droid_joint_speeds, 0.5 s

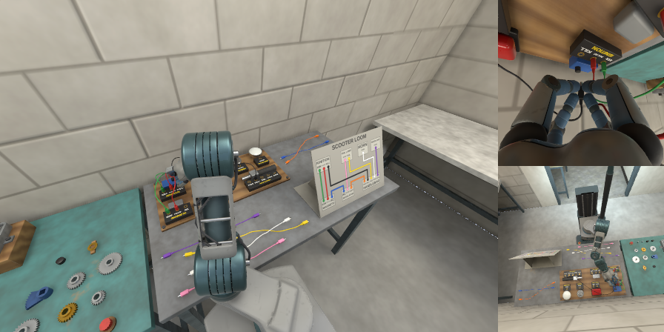R joints -39 61 20 119 -39 6 -82, 677 137 973, 63 42 -65, 1 84 55, 16, tips 0 -16 156, 16 0 155, 0 20 157, -19 0 157. Torso joints 576. Base. Head -28 42. Camera 15 123 1554, 65 -34 -67, -46 -89 0

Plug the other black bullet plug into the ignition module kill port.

[0.02, -0.02, 0.18, -0.03, 0.01, -0.05, -0.12, 0.91, 0.000, 0.000, 0.000, 0.000, 0.000, 0.000, 0.000, 0.000, 0.000, 0.000, 0.000, 0.000, -0.001, 0.000, 0.000, 0.000, 0.00, 0.00]
